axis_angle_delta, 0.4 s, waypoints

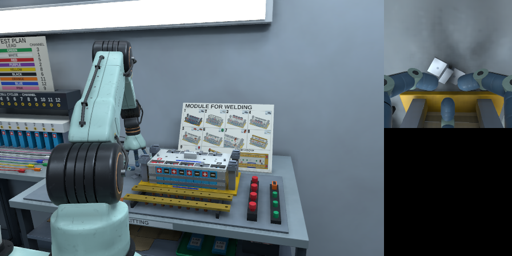R 527 177 41, -5 -7 -100, 84 -54 0, 28, tips 0 -22 133, 19 11 133, -19 11 132. Base. Camera -449 -319 526, 93 24 -28, 25 -97 -3

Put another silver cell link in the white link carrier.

position: 0.0 -0.2 -2.8; rotation: 0.60 -0.71 -0.38 0.3; gripper: 2.7; thumb: 0.0 0.0 0.0; index: 0.0 0.0 0.1; middle: 0.0 0.0 0.0
base: 0.0 0.0 0.0
